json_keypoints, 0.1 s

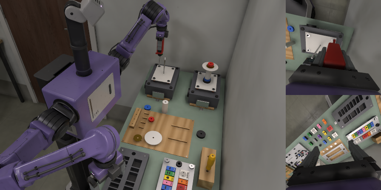R 368 -331 373, 0 0 -100, 29 96 0, 94. L 124 698 273, -1 0 -100, -18 98 0, 46. Base. Camera 630 -636 1092, -32 68 -66, 90 44 1
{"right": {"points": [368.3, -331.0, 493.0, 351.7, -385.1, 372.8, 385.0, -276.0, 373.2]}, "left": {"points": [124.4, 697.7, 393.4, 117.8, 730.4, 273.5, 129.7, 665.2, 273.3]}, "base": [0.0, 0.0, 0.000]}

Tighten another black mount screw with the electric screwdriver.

{"right": {"points": [368.7, -329.7, 493.4, 352.1, -384.0, 373.3, 385.3, -274.9, 373.6]}, "left": {"points": [124.4, 698.0, 397.2, 118.5, 724.6, 277.0, 130.0, 669.6, 277.4]}, "base": [-0.1, 0.0, 0.000]}
